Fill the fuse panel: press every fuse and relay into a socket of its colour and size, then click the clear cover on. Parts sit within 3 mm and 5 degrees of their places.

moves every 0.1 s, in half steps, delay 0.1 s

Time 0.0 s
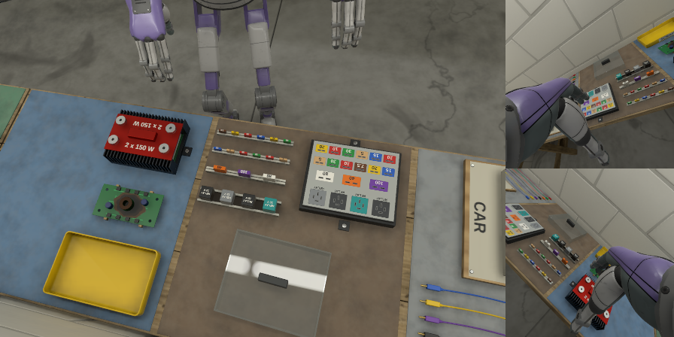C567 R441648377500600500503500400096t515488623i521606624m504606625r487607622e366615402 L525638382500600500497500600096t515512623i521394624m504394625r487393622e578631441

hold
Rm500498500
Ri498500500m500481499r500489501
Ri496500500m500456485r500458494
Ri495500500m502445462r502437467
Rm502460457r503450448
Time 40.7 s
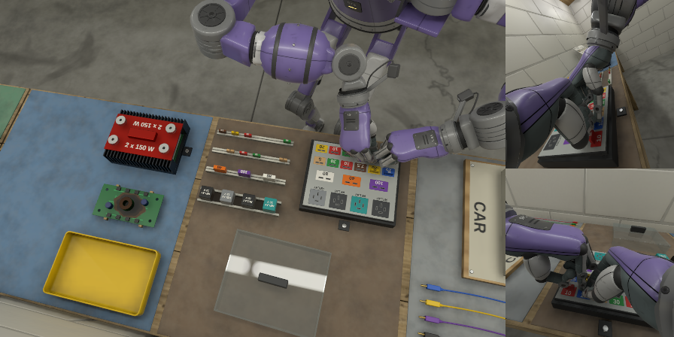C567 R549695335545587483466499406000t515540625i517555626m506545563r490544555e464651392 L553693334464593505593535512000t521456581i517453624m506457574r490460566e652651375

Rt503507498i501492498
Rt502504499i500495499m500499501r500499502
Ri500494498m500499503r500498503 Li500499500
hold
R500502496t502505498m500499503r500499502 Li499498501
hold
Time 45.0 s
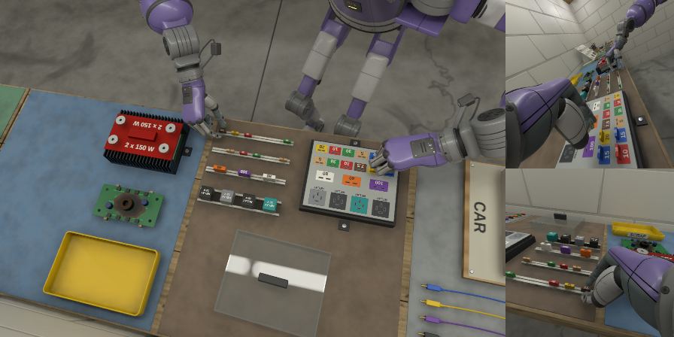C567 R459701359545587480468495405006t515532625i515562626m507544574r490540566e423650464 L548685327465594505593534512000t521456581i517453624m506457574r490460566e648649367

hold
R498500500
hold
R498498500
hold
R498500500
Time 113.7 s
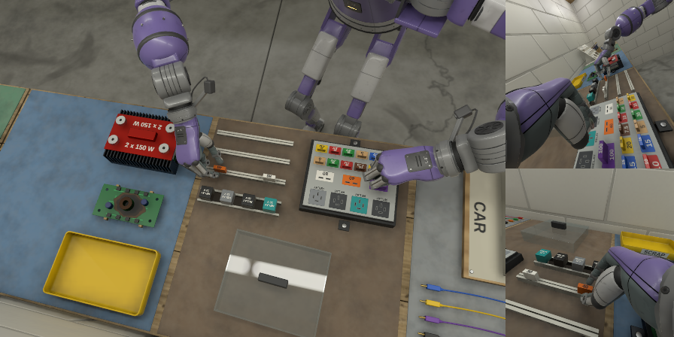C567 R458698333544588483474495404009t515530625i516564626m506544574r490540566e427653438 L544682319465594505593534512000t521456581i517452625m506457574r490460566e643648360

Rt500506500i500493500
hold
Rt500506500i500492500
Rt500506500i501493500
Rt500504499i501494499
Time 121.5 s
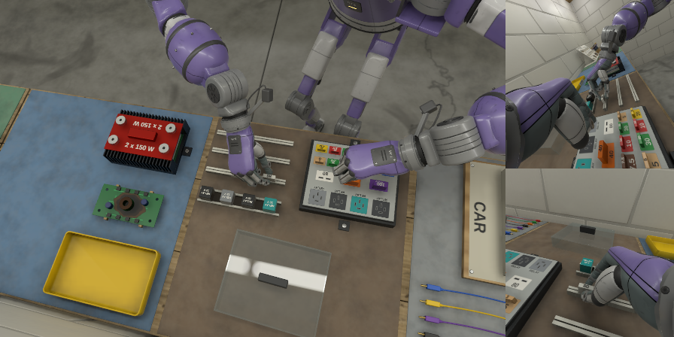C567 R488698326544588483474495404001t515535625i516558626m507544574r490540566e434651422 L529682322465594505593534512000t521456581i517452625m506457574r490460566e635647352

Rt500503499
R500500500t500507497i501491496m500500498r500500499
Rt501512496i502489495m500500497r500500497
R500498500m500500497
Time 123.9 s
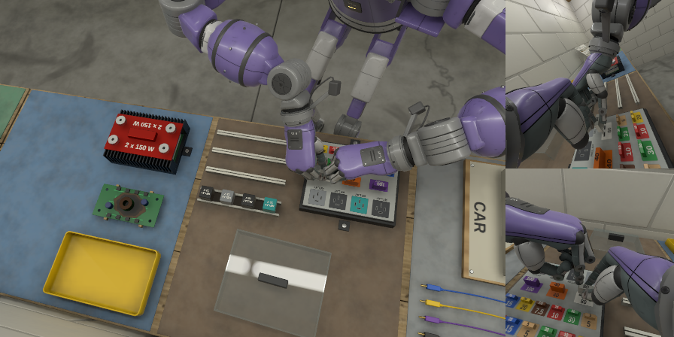C567 R519690324545588487469501405000t515536625i517555626m507545563r490544555e448646404 L524685323465594505593534512000t521456581i517452625m506457574r490460566e632648349

R500504500 L496516500
R500506500 L498514500
R500506500 L500514500
R500506500 L500516502
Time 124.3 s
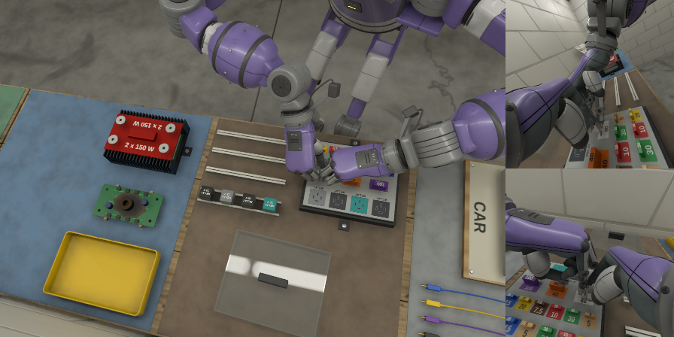C567 R519691324545588487469501405000t515536625i517555626m507545563r490544555e448646404 L523688323465594505593534512000t521456581i517452624m506457574r490460566e631648349

R500506500 L500520502
R500506500 L500522502
R500504498 L502524502
R500506498 L502530502
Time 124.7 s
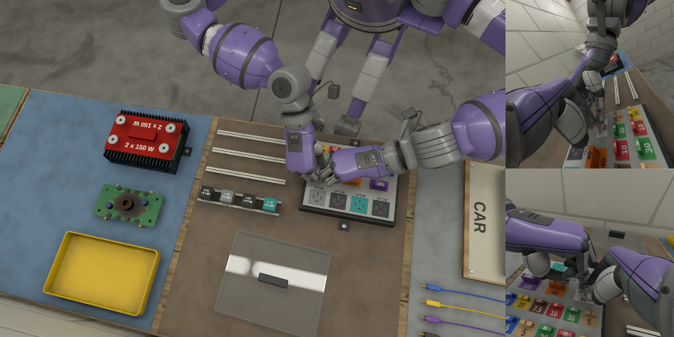C567 R520693324545588486469501405000t515537625i517556626m507545563r490544555e448647404 L523689323464593505593535512000t521456581i517453624m506457574r490460566e632649349

R500506498 L500532502e496500496
R500504498 L500530502e496498496
Rt503510496i501489496
hold
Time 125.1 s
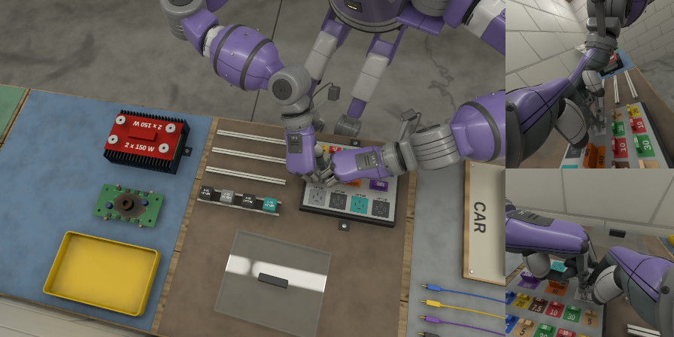C567 R520694324545588487469501405000t515537625i517556626m507545563r490544555e448648404 L523691323464593504593536513000t521456581i517453624m506457574r490460566e632648349

hold
Rt502508498i501492498 L500510502
Rt501503499i501497499 L500496500i500499500
Rt500499500i500501500 L502482498
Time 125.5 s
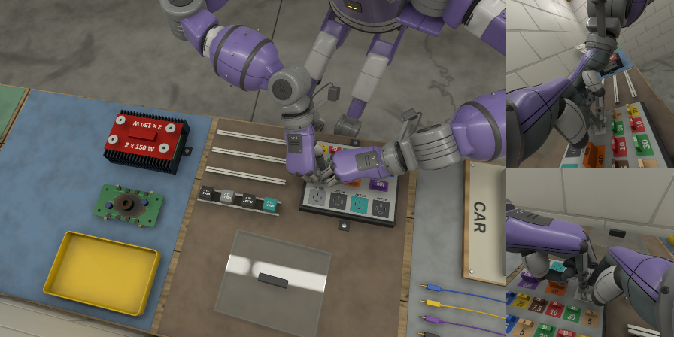C567 R520694324545588487469501405000t515536624i516556626m507545563r490544555e448648404 L524690323465594505593534513000t521456581i517452625m506457574r490460566e632648349

R498492500i500502500 L508468497i500501500
R494476499t500499500i499503500 L512466497i500502500
R485466496t500499500 L514470497i500501500
R457472488498498502500t500495500i499507500m500500502r500499502e486478516 L527474487
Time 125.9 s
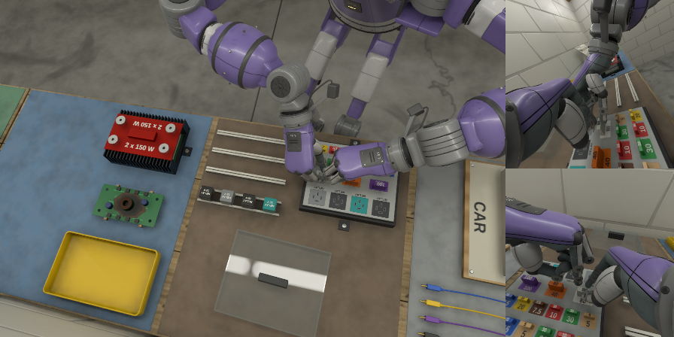C567 R519690324545588486469501405002t515534624i516558626m507545563r490544555e448647404 L525685323465594505593534512000t521456581i517453624m506457574r490460566e633647349

R425484480t500490500i499511500m500500504r500498505e473484529 L542478477
R411496477496496502500t500487500i499514500m500499504r500497506 L551488470i500499500
R405500476496494504500m500497505r500498507 L559498464
R403502474496492504500t500495500m499499505r500499505 L562500459
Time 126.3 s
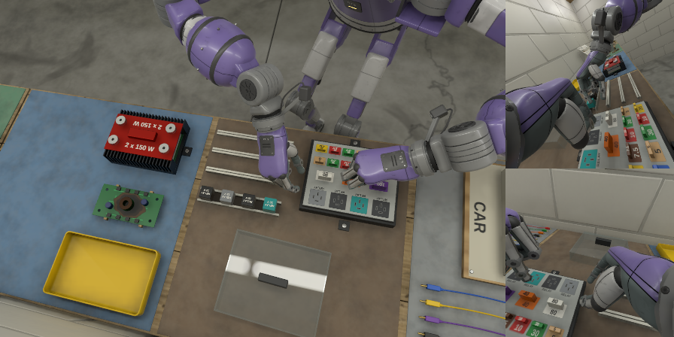C567 R500687319544589486472498404021t515522625i515572626m507543568r490540562e442644411 L536681317465594505593534512000t521456580i518454624m506457574r490460566e638647354

R403504472496494504500m499500506r500500504 L564500459
R407510474496496504500 L562502461i500498501
R417518479496496504500 L559502464
R442532486 L551502466
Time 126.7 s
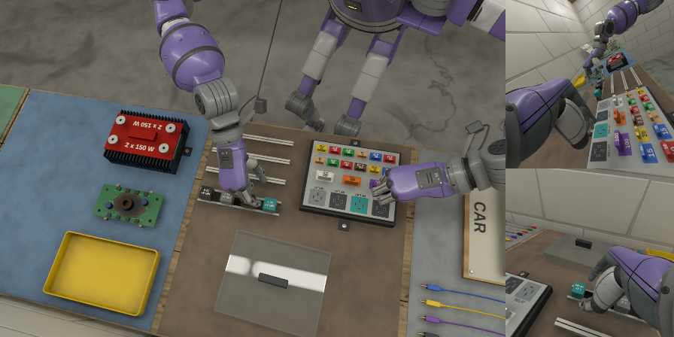C567 R482689313542590485476495403024t514520625i515574626m506543573r490540566e439646414 L548681309465594505593534512000t521456581i518454624m506457574r490460566e641647357

R471542493 L541502474
R490538497 L534500480
R498528498 L525500485
L513500491
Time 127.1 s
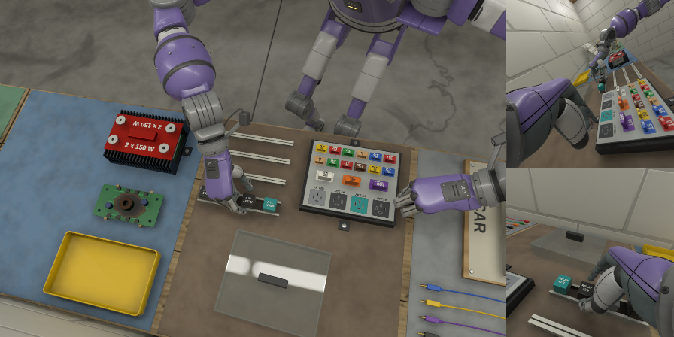C567 R476697312541590485477495403024t514520625i515574626m506543574r490540566e439651414 L558681304465594505593534512000t521456581i518452624m506457574r490460566e642648359

R500504500
hold
hold
R498500502
R498498502
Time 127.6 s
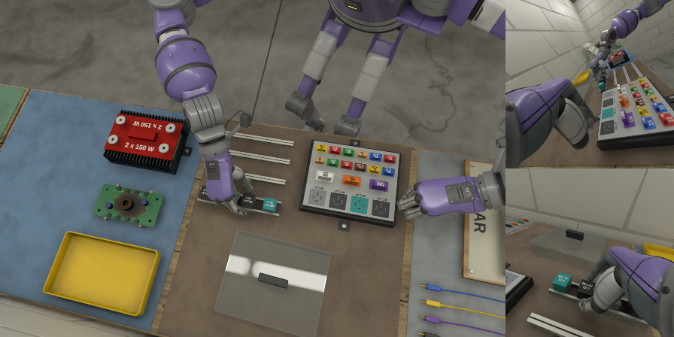C567 R476698312541590485477494403024t514520625i515574626m506543574r490540566e438652415 L558681303465594505593534512000t521456581i518452624m506457574r490460566e642648359

R498498502
hold
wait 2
Rt500506500i500492500
hold
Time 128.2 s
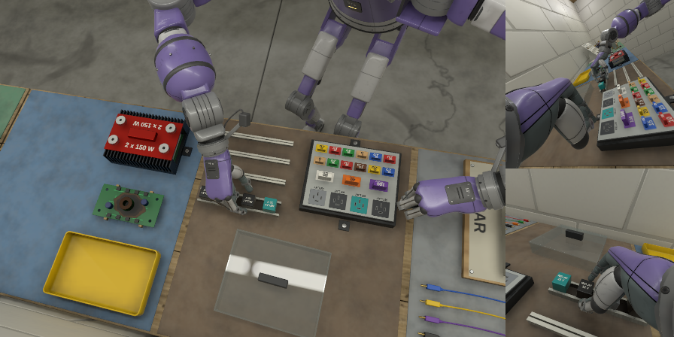C567 R476697312541590485477494403022t514521625i515573626m506543574r490540566e438652415 L558681303465594505593534512000t521456581i518452624m506457574r490460566e642648359

Rt500506500i500492499
Rt500505500i500494499
Rt500505500i500497500
Rt501504499i501495499
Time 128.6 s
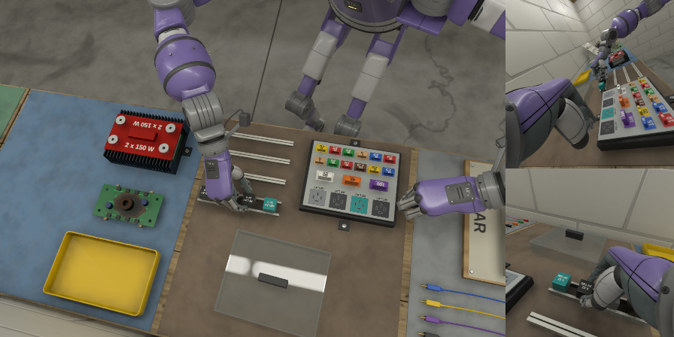C567 R476697312541590485477494403014t514526625i515566626m506543574r490540566e438652415 L558681303465594505593534512000t521456581i518452624m506457574r490460566e642648359

Rt501507498i502490497m500500498r500500498
Rt501510497i502486496m500500497r500500497
R500494500t501511497m500500497r500500497
R500482500t501512497m500500497r500500497
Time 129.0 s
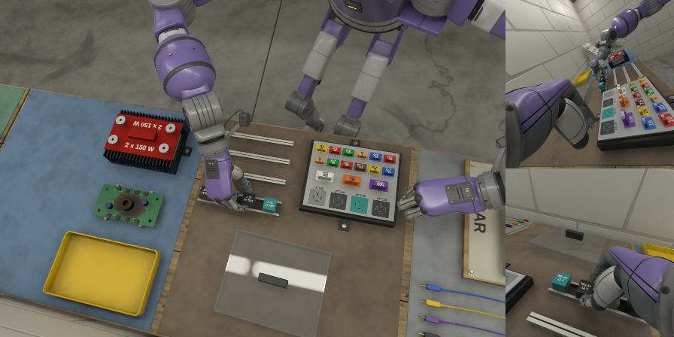C567 R476697312541590485477495403012t515527624i515565625m506543571r490541564e438652415 L558681303465594505593534512000t521456581i518452624m506457574r490460566e642648359

R500460500m500500497r500500497
R502440500m500500497r500500497
R524432497
R558438494m500500497r500501497e518458478
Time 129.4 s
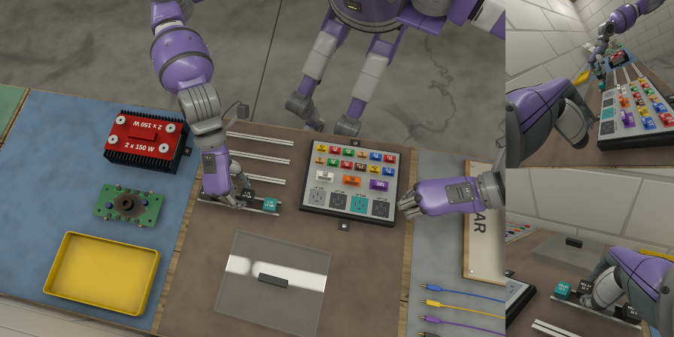C567 R476688312541590485476494403012t515527624i515565625m506543568r490541560e438648415 L558681303465594505593534512000t521456581i518452624m506457574r490460566e642648359

R586458491e527462469
R597482490m500500497r500501498
R605496489
R605500489m500501498r500501498
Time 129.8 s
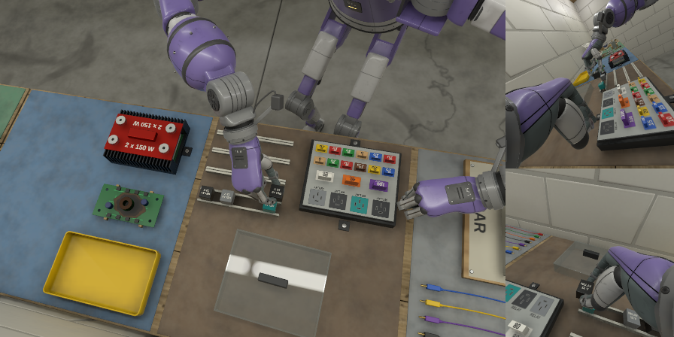C567 R498680310541590485477495403012t515527624i515565625m506543564r490542557e446640407 L558681303465594505593534512000t521456581i518452624m506457574r490460566e642648359

R610500490
R605500489
R605500489
R607500489
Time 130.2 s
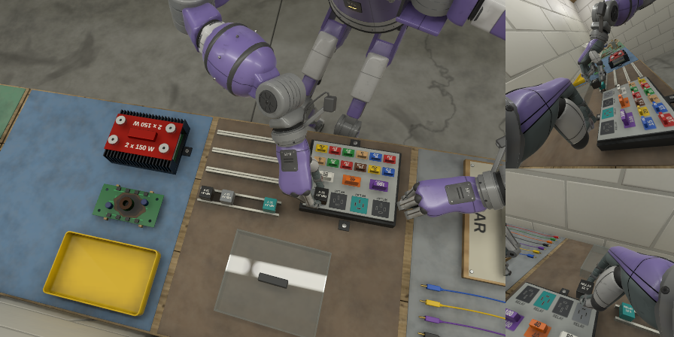C567 R518680308541590485477495403013t515527624i515565625m506544563r490543556e454639399 L558681303465594505593534512000t521456581i518452624m506457574r490460566e642648359

R608500491
R605502489
R593512490
R572530492e554524476
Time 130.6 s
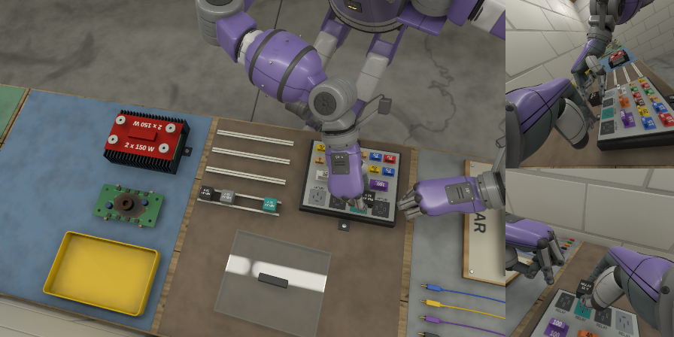C567 R541681306541590485477495403013t515527624i515565625m506544563r490543556e469639390 L558681303465594505593534512000t521456581i518452624m506457574r490460566e642648359

R542540496e533538485
R516536498e513532493
R502524500
hold
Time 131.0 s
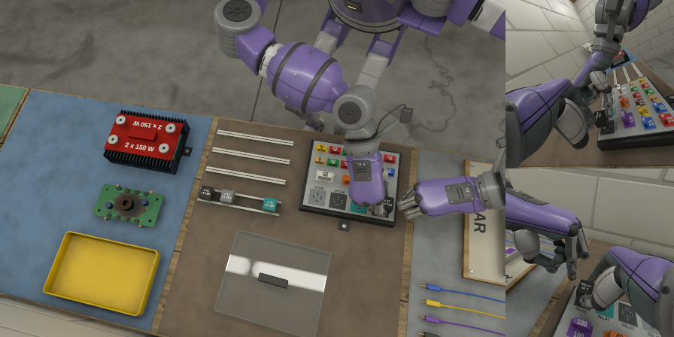C567 R549688305541590485477495403013t515527624i515565625m506544563r490543556e478644387 L558681303465594505593534512000t521456581i518452624m506457574r490460566e642648359

hold
hold
R498500500504500498500 L486508503
R498500498508502495500 L473516507
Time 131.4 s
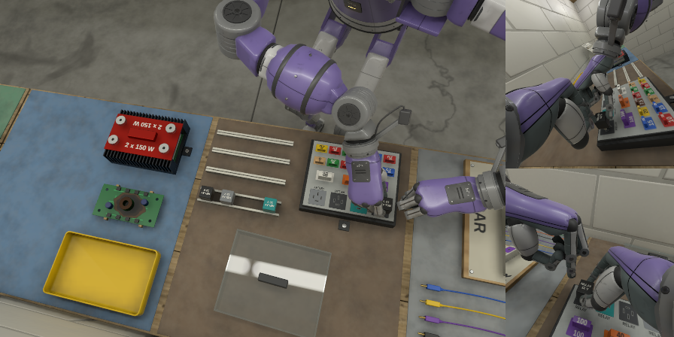C567 R549689305541590485477495403013t515527624i515565625m506544563r490543556e478645387 L558681303465594505593534513000t521456581i518452624m506457574r490460566e642648359

R498504498 L475520507
R498508500502500500500 L482522504
R500508500 L490520503
R500506500 L496516502
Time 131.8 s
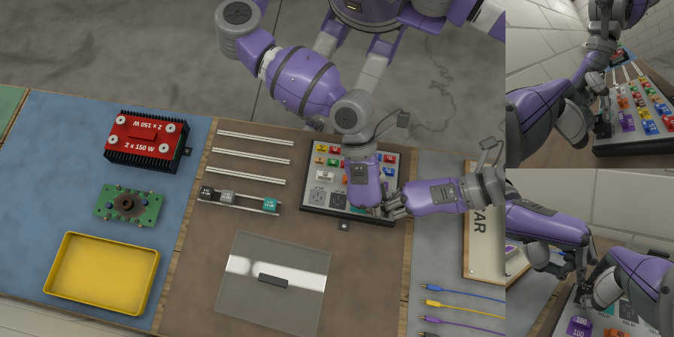C567 R548690305543590488476499403013t515527624i515565625m506544563r490543556e478646387 L553686304465594505593534512000t521456581i518452624m506457574r490460566e640649357

R500506500 L500516500
R500506500 L500518500
R500506498 L500520502i499500500
R500506498 L500524502
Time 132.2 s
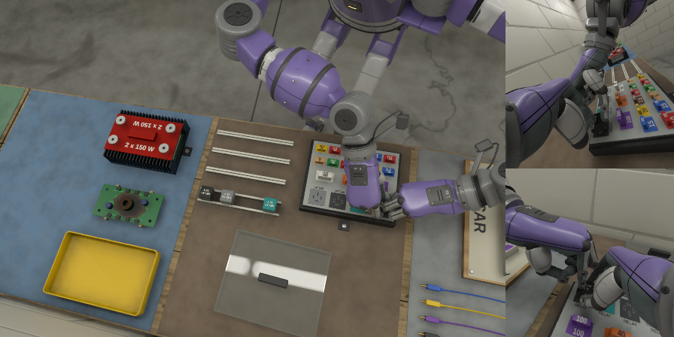C567 R548691305543590488476499403013t515527624i515565625m506544563r490543556e478647387 L553688305465593505593534512000t521456581i518453624m506457574r490460566e640649357

R500506498 L500530502
R500506498 L500534500i500499500
L500530500
hold
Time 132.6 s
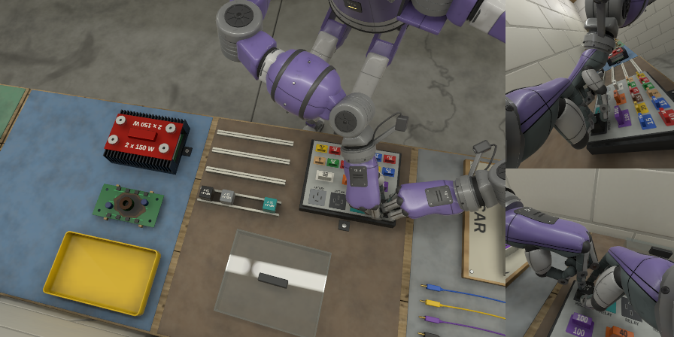C567 R548693305543590488476498403013t514527624i515565625m506544563r490543556e478648387 L553690305464593504593535512000t521456581i518454624m506457574r490460566e641649357

hold
Rt501506499i501494499 L500510500
Rt500501500i500501500 L500494500i499497501
R498496498t500499500 L504480500
R498492500t500499500i500502500 L508472499
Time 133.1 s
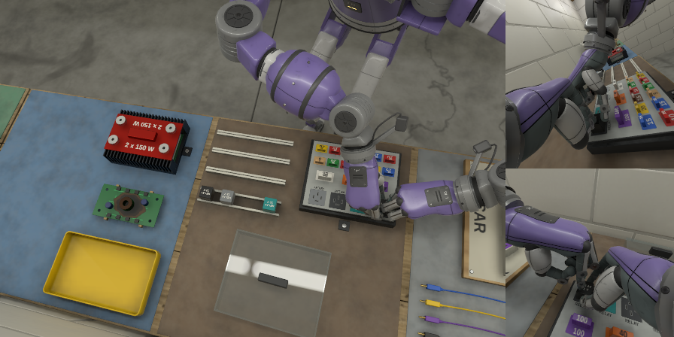C567 R548693305543590488476499403016t514525625i515566626m506544563r490543556e478647387 L553688305465594505593534512000t521456581i517453624m506457574r490460566e641649357

R490480501t500499500i500502500 L508476499i500499500
R476472503t500498500i500503500 L506486497
R446476504t501495500i500506500m500499504r500499504 L504490498
R418488507t501496500m500499507r500498506 L504488498i500498501
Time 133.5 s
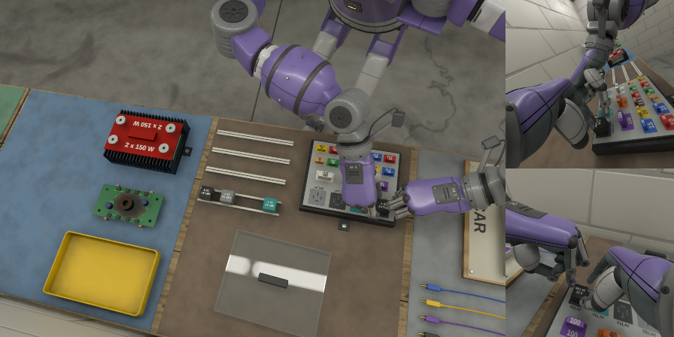C567 R545688305543590488476498403018t514523625i515568626m506544563r490543556e476645387 L554685304465594505593534512000t521456581i518454624m506457574r490460566e641648358

R400498508498500500500t501498500i500504500m500499507r500497507 L500486500i500498501
R396502509m500500506r500499506 L498484500
R396502509498498502500m500500504r500500504 L490488503
R398502507 L484492504
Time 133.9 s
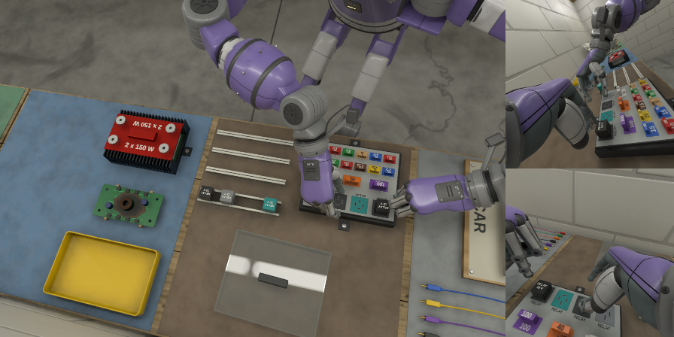C567 R520687307542590487476497403023t515520625i515574626m506543572r490540565e458646396 L554681304465594505593534513000t521456581i518452624m506457574r490460566e641648358

R396502507498500500500m500501502r500500501 L480496504
R396504509498500500500r500500501 L480500504
R400508508 L482502504
R408516508498500500500 L486502501
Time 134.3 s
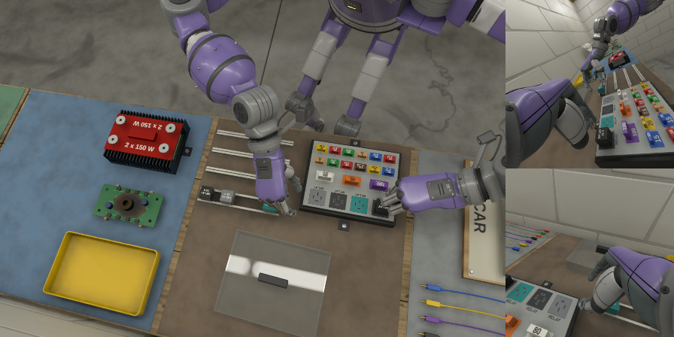C567 R501688308542590486477495403024t515520625i515574626m506544574r490540566e449647403 L550681305465594505593534512000t521456581i518452625m506457574r490460566e640648356

R436530505 L488500501
R462542502 L488500503e497494494
R486540501 L490502503e500494496
R496528500 L494502501e498498496
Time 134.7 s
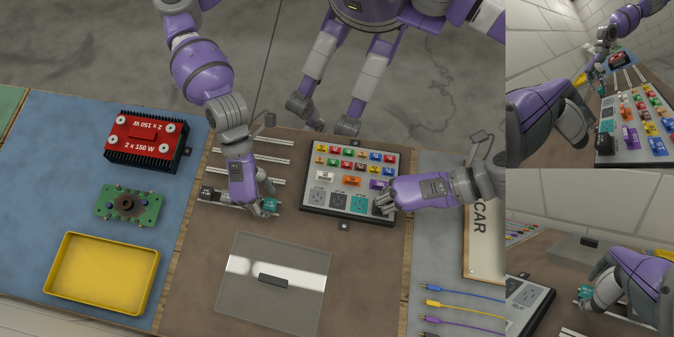C567 R489695309542589485477494403024t515520625i515574626m506544574r490540566e443651409 L547681306465594505593534512000t521456581i518452625m506457574r490460566e639648355

R500516500 L496500500e500500498
hold
hold
hold
